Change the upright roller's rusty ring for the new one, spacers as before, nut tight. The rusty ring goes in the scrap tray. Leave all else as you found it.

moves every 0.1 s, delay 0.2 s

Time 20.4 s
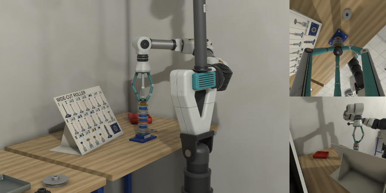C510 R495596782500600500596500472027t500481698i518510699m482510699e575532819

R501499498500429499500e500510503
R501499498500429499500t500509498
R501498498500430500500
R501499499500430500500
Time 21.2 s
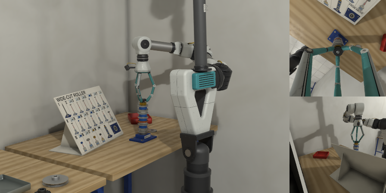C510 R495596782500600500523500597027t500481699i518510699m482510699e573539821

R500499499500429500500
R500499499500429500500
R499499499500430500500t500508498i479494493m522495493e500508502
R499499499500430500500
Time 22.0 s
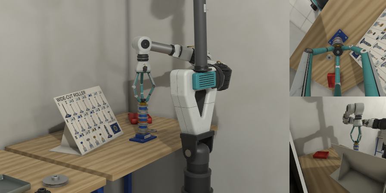C510 R495596782500600500402500518027t500481699i518510699m482510699e571544821

hold
hold
hold
R499499498500502500500t500506498i483496495m517496495
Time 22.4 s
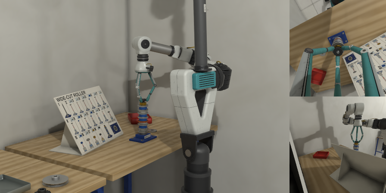C510 R495596782500600500400500495027t500481699i518510699m482510699e571545821

R499499498500507500500t500502500i494498499m506499499
R499499498501526500500t500499500i501500500m499500500e504495500
R499499498501547500500t500499500i501501500m499501500
R499499498501562500500t500498500i501502500m498501500
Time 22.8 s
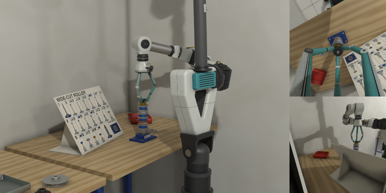C510 R495596782500600500400500504029t500480699i519509700m481511700e571545821

R500499498500569501500t500498500i501502500m498501500
R500499498500570501500i502502500m498501500e507493499
R501499498500571501500
R500498498500571500500t500499500
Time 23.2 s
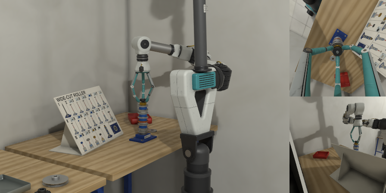C510 R495596782500600500429500571035t500477699i521512700m479512700e572542821

R500499499500571500500t500498500e507491499
R500499499500571500500
R500499499500571500500
R501499498500572500500
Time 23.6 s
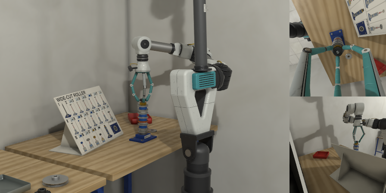C510 R495596782500600500504500600037t500475699i522513700m478512700e573539820

R500499499500572500500e505492498
R500499498501571500500
R500498498501571500500
R500498498501571500500e506490498
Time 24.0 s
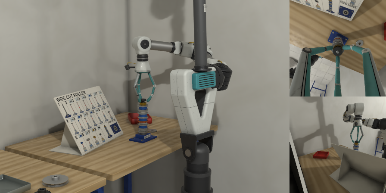C510 R495596782500600500576500565037t500475699i522513700m478512700e574536820

R500499498500571500500
R500499498500571501500
R500499498500571500500
R500498499500571500500e506489497
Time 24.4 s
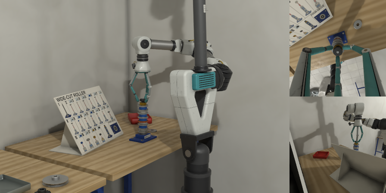C510 R495596782500600500599500489037t500475699i522513700m478512700e575533819

R500499499500571500500
R500498499501572500500
R500499498501572500500
R500499498500571500500e503489496
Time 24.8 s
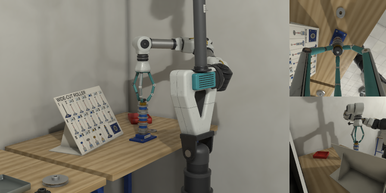C510 R495596782500600500560500420037t500475699i522513700m478512700e576529818

R500499498500571500500
R500498498500571500500
R500499498500571500500
R500499499500571500500e505488495
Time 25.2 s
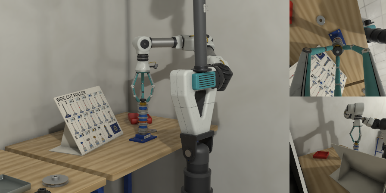C510 R495596782500600500482500402037t500475699i522513700m478512700e577525817

R500499499500568500500
R500499499500549500500
R500499498
hold
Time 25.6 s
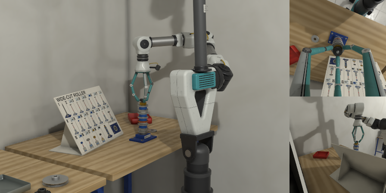C510 R495596782500600500419500441037t500475699i522513700m478512700e577521815

hold
hold
hold
Rt500504501i495497500m505497500
R500499499501499500500
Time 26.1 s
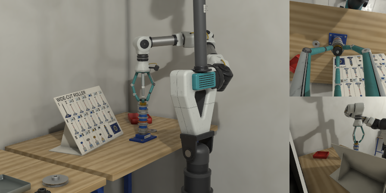C510 R495596782500600500415500448037t500475699i522513700m478512700e577520815

R500499499501498500500t500505500i495497500m505497500
R500499498500494500500t500506499i499499499m500500499
R500499498500475500500i493496498m506497498
R500499498500454500500t500510497i487492495m514493495
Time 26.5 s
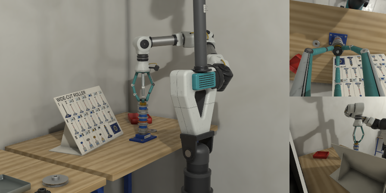C510 R495596782500600500416500446030t500479700i519511700m481511700e577520815

R500498498500438500500t500514495i481489493m521489493e500512505
R500498498500432500500t500514495
R500498498500430500500m521490493
R500498498500429500500m520491493
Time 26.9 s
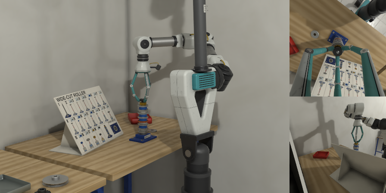C510 R495596782500600500461500408027t500481699i517510699m481510700e577524816

R500498498500428500500e499512504
R500498498500428500500
R500498497500429500500
R500498497500429500500
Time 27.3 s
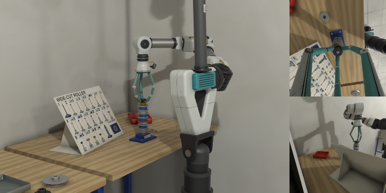C510 R495596782500600500541500409027t500480699i517510699m482510700e576528818

R500498497500429500500e500512504
R500498498501428500500
R500498498501428500500
R500498498500429500500e500511503
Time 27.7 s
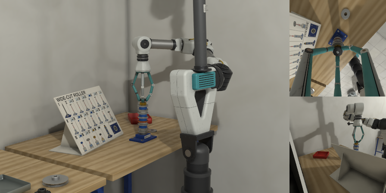C510 R495596782500600500595500468027t500480699i517510699m482510699e575532819

R500498498500429500500i481491493m521491493
R500498498500429500500
R501498498500428500500e501511503
R501498498500429500500
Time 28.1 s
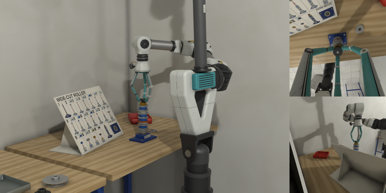C510 R495596782500600500588500548027t500481699i517510699m482510700e574535820

R501498498500429500500
R501498498500429500500e500510502
R500498498500428500500
R500498498500428500500
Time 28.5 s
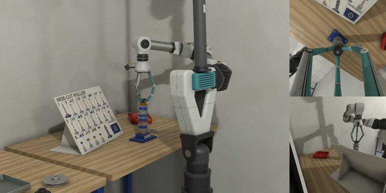C510 R495596782500600500525500597027t500481699i518510699m482510699e573538820

R500498499500429500500e501509502
R500498499500429500500
R500498499500429500500i481491493m521492493
R500498499500429500500
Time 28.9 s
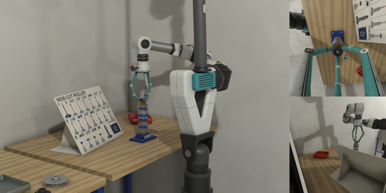C510 R495596782500600500446500584027t500481699i517510699m482510700e573541821

R500498499500429500500e499507502
R500498498500432500500
R499498498500451499500
hold
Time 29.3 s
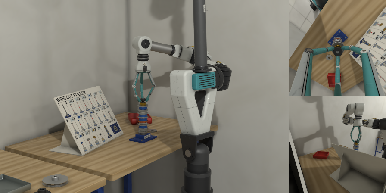C510 R495596782500600500402500519027t500481699i517510699m482511700e572544821

R499498498501490500500
hold
hold
R500498498500500500500
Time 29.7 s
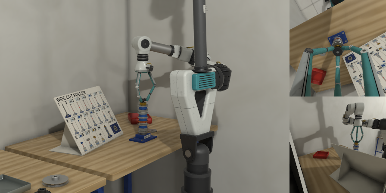C510 R495596782500600500400500495027t500481699i517510699m482510700e571545821

R499498498500501500500t500506498i490496497m511496497
R499498498500503500500t500501500i500500501m500500501
R499498498500516500500t500499500i501500500m499500500
R500499498500536500500t500499500i501501500m499501500
R500499498500555500500t500499499i501502499m499501499e506495500
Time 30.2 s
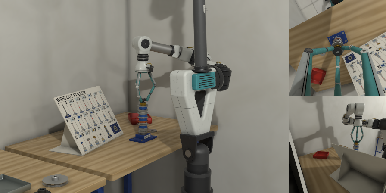C510 R495596782500600500400500497030t500479699i519510700m481511700e571544821

R500499499500566500500t500498500i502502500m498501500
R500499499500570500500t500498500m498501500
R500499499500571500500e507491499
R500499499500571500500
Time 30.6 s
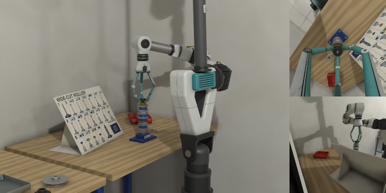C510 R495596782500600500417500555034t500477699i521512700m479512700e572542821

R500499498500571500500t500499500
R501499498500571500500
R500499498500571500500e506493499
R500499498500571500500
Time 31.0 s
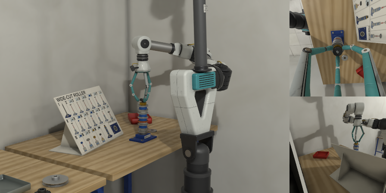C510 R495596782500600500483500599037t500475699i521512700m478512700e573539821

R500498498501571500500
R500499499501571500500e506490498
R500499499501571500500
R500499498500572501500
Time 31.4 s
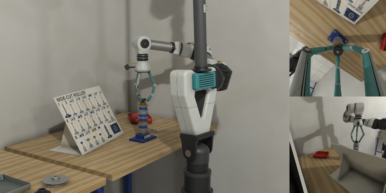C510 R495596782500600500561500580037t500475699i521512700m478513700e574536820

R501499498500572501500
R500499499500571500500e506491498
R500499499500571500500
R500498498500571500500
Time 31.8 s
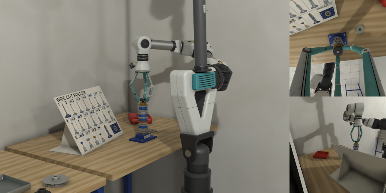C510 R495596782500600500600500509037t500475699i521512700m478513700e575533819

R500499498500571500500
R500498498500571500500e506489497
R500499499500571500500
R500499498500572500500
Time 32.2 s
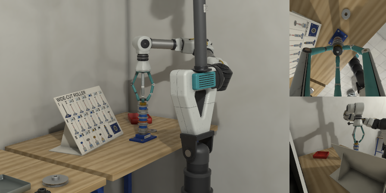C510 R495596782500600500568500426037t500475699i521512700m478513700e576530818

R500499498500572500500
R500499499500571500500e504489496
R499499499500571500500
R500499498500571500500
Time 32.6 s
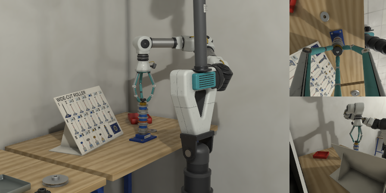C510 R495596782500600500502500400037t500475699i521512700m478513700e577526817

R500499498500571500500e505487495
R500498498500559500500
R500498499500537500500
R500498498500517500500
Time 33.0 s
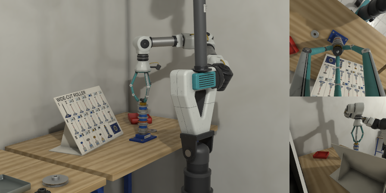C510 R495596782500600500429500430037t500475699i521512700m478513700e577521815

hold
hold
hold
Rt500502500i497498499m503498499
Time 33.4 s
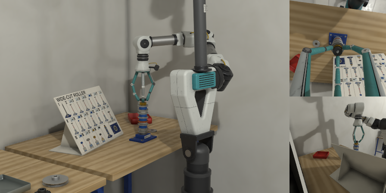C510 R495596782500600500415500448037t500475699i521512700m478513700e577520815

R500499499500499500500t500504500i495497499m505497499
R500499499500498500500t500504500i495497500m505497500
R500499499500493500500t500504500i501500500m500500501
R500499498500475500500t500502500i497498499m503499499
R500500498500454500500t500507498i490494496m510494496
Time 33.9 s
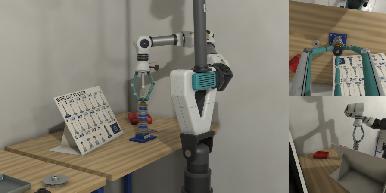C510 R495596782500600500415500447031t500478699i519511700m481511700e578520815

R500499498500438500500t500511496i483491494m517491494
R500499498500432500500t500508497i488493496m514495496e500513505
R500499498501430500500
R500499498501429500500m514496496
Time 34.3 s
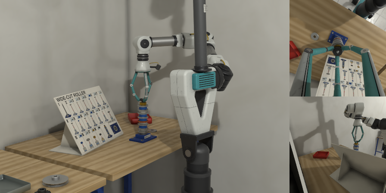C510 R495596782500600500453500412028t500480699i517510699m481509699e577524816

R500499498501428500500
R500498498500428500500e499512504
R500498498500429500500
R500499498500429500500
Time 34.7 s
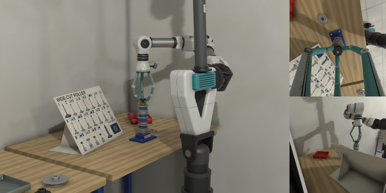C510 R495596782500600500532500405028t500480699i518510699m481509699e576528818

R500499498500429500500
R500498498501429500500t500508498i487494496m515496496e500510503
R500498498501429500500t500509498m515496495
R500499498500428500500m516496495
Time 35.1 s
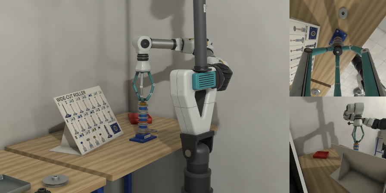C510 R495596782500600499591500458028t500480699i518510699m482509699e575532819

R500499498500428500500i486493496
R500499498500428500500e500511503
R500499498500429500500
R500499499500429500500
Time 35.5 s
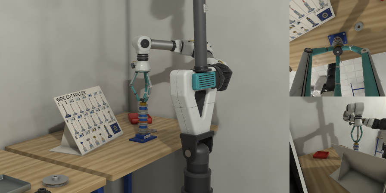C510 R495596782500600500588500548028t500480699i518510699m482510699e574535820

R500499499500429500500
R500499499500429500500e500510502
R500499499500429500500t500506498i487494496m514496496
R500498499500429500500
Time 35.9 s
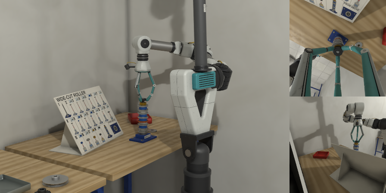C510 R495596782500600500535500594028t500480699i518510699m482510699e573539820

R500499499500428500500t500507498i486494496m515495496e500510502
R500499498500428500500
R500499498500428500500t500509498i484493495m517495495
R500499498500429500500t500507498i486495496m514496496e500508502
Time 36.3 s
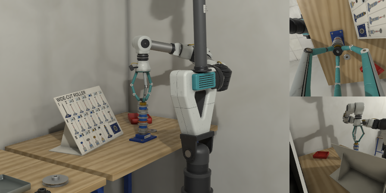C510 R495595782500600500455500589028t500480699i518510699m482510699e572541821

R500499498500429500500
R499499498501433500500i486494495m516496495
R499499498500451500500i487494496m515496496
Ri486493496m516496495
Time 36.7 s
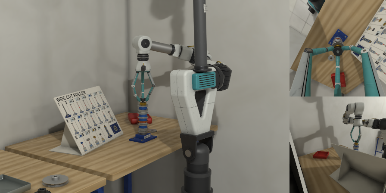C510 R495595782500600500404500528028t500480699i518511699m482510699e572544821

Rt500509497i485493495m518495494
Rt500510497i483492494m520494493
Rt500511497i482492494
Rm520494493
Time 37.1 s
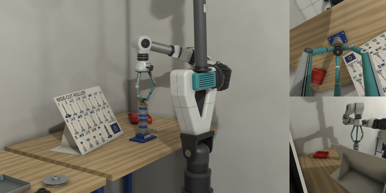C510 R495595782500600499400500496028t500480698i518510699m482510699e571545821

R500499498501501500500t500505498i491496497m510497497
R500499498501502500500t500499500i500500501m500500501
R500499498501515500500i501500500m499500500
R500499498500536500500t500499500i501501500m499501500e504495500
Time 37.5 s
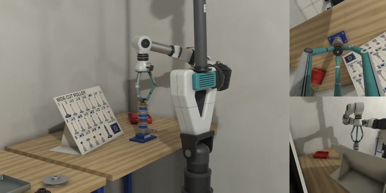C510 R495595782500600500400500496029t500479698i518510699m481510699e571545821

R500499498500556500500t500498500i501501499m499501499
R500498499500567500500
R500499499500570500500i501501500e506493499
R500499499500571500500
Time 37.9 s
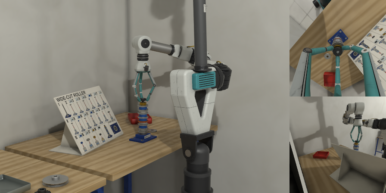C510 R495595782500600500411500547033t500477699i520511699m480512699e571543821

R500499499500571500500i501501500m499501500
R500498498500571500500t500499500i501501500e506492499
R500499498500571500500t500498501
R500499498500571500500m499500501
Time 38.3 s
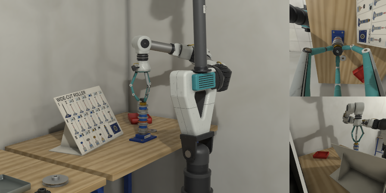C510 R495595782500600500473500596035t500477699i521512699m479512699e572540821

R500500498500571500500e507492499
R500499499501571501500
R500498498501571501500
R501498498501571500500
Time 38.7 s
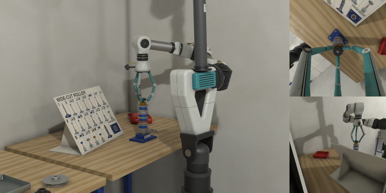C510 R495596782500600500552500585037t500475700i521513699m478513700e573537820

R500499498500571500500e506490498
R500499499500572500500
R500499498500572500500
R500499498500571500500
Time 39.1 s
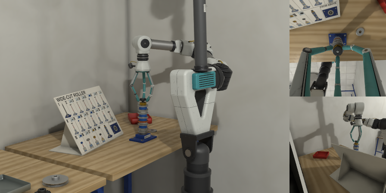C510 R495595782500600500598500520037t500475700i521513699m478513700e575534819

R500499499500571500500e505490497
R500499499500571500500
R500499498501571500500
R500499498501571500500
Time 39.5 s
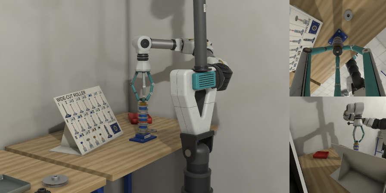C510 R495595782500600500581500442037t500475700i521513699m478513700e576530818

R500499498500571500500e504489496
R500499498500571500500
R500498498500571500500
R500498499500571500500
